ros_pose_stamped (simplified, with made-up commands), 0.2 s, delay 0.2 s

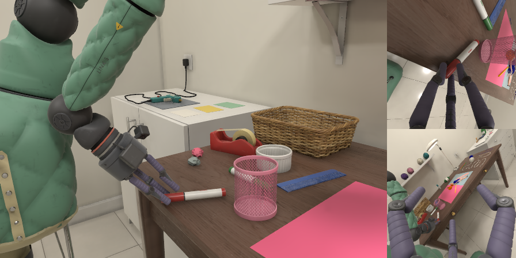R 427 -90 317, 56 83 -9, 82 -56 -10, 102. L 252 322 25, 28 62 -73, 30 67 68, 23. Camera 773 74 321, -82 50 -27, 53 85 -4
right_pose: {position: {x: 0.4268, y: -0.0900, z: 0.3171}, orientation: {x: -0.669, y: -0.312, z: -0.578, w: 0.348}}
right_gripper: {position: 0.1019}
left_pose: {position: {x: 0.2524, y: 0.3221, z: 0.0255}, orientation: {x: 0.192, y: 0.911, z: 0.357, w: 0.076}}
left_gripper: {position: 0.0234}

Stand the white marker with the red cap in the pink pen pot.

right_pose: {position: {x: 0.4266, y: -0.0901, z: 0.3172}, orientation: {x: -0.668, y: -0.312, z: -0.579, w: 0.348}}
left_pose: {position: {x: 0.2569, y: 0.3338, z: 0.1091}, orientation: {x: 0.033, y: 0.957, z: 0.285, w: 0.036}}
left_gripper: {position: 0.0145}
